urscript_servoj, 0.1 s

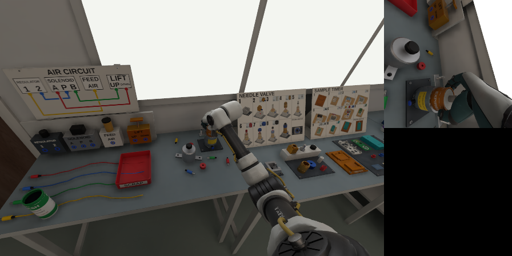R joints 30 38 90 31 -73 -30, 570 -501 116, 15 -41 -90, 93 36 0, 49, tips 15 14 124, 24 79 125, 7 78 125, -10 40 59, -21 40 54. Torso joints 312. Base. Head -33 35. Camera 96 -53 624, 65 -44 -62, -54 -84 3
servoj([0.5182, 0.6709, 1.5729, 0.5477, -1.2711, -0.5283])
rq_move(124)
set_thumb([0.015, 0.014, 0.124])
set_index([0.024, 0.079, 0.125])
set_middle([0.007, 0.078, 0.125])
set_ring([-0.010, 0.040, 0.059])
set_little([-0.021, 0.040, 0.054])
set_torso([0.312])
set_base([0.000, 0.000, 0.0000])
set_head([-0.5743, 0.6130])

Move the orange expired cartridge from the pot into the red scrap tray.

servoj([0.5379, 0.6807, 1.5927, 0.5554, -1.3074, -0.5204])
rq_move(163)
set_thumb([0.016, 0.036, 0.120])
set_index([0.023, 0.067, 0.123])
set_middle([0.006, 0.066, 0.122])
set_ring([-0.010, 0.041, 0.057])
set_little([-0.021, 0.041, 0.052])
set_base([0.000, 0.000, -0.0001])
